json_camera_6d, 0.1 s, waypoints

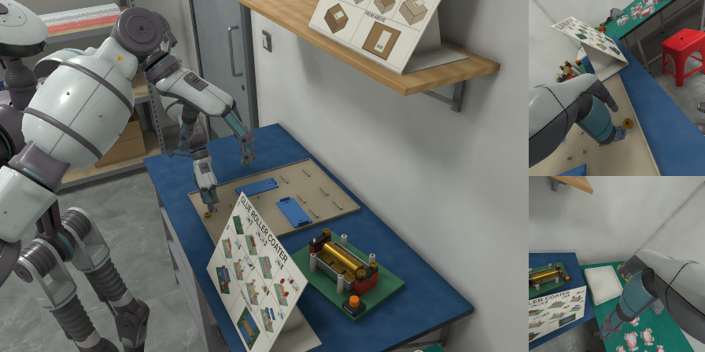R -96 -54 939, 6 83 56, 92 17 -34, 119, tips 21 -14 152, 30 130 154, 6 130 155. L -207 102 1758, 6 83 55, -45 -47 76, 23, tips 21 -28 153, 22 -88 155, 9 -54 93. Base. Camera 1118, -6 -83 -56
{"right": {"position": [-0.096, -0.054, 0.939], "rotation": [0.376, -0.540, 0.753, 0.925, 0.167, -0.343], "gripper": 0.119, "thumb": [0.021, -0.014, 0.152], "index": [0.030, 0.130, 0.154], "middle": [0.006, 0.130, 0.155]}, "left": {"position": [-0.207, 0.102, 1.758], "rotation": [-0.890, 0.295, -0.347, -0.452, -0.468, 0.760], "gripper": 0.023, "thumb": [0.021, -0.028, 0.153], "index": [0.022, -0.088, 0.155], "middle": [0.009, -0.054, 0.093]}, "base": [0.000, 0.000, 0.000]}

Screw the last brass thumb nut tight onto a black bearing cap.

{"right": {"position": [-0.097, -0.054, 0.939], "rotation": [0.377, -0.536, 0.755, 0.924, 0.165, -0.344], "gripper": 0.119, "thumb": [0.021, -0.014, 0.152], "index": [0.030, 0.130, 0.154], "middle": [0.006, 0.130, 0.155]}, "left": {"position": [-0.210, 0.113, 1.767], "rotation": [-0.890, 0.295, -0.348, -0.452, -0.468, 0.760], "gripper": 0.023, "thumb": [0.021, -0.028, 0.153], "index": [0.022, -0.088, 0.155], "middle": [0.009, -0.054, 0.094]}, "base": [0.000, 0.000, 0.000]}
